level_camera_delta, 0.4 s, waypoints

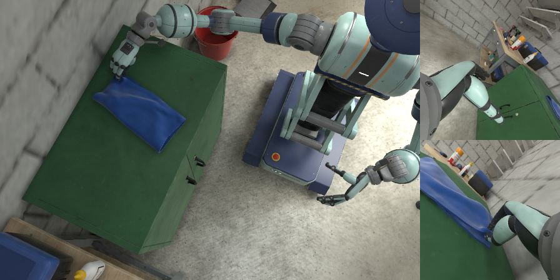R -338 1131 558, -42 84 -34, -40 -51 -76, 0, tips 16 38 123, 16 57 124, 6 43 68, -10 40 60. L 381 1132 165, -88 36 32, 26 -19 95, 96, tips 15 12 123, 21 -106 124, 4 -106 125, -13 -107 122. Camera 2058, -1 96 27, 100 1 0

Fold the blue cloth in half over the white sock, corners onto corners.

R503495505500500500500t501505498i501495499m500500495r500502496 L500500501500500500500
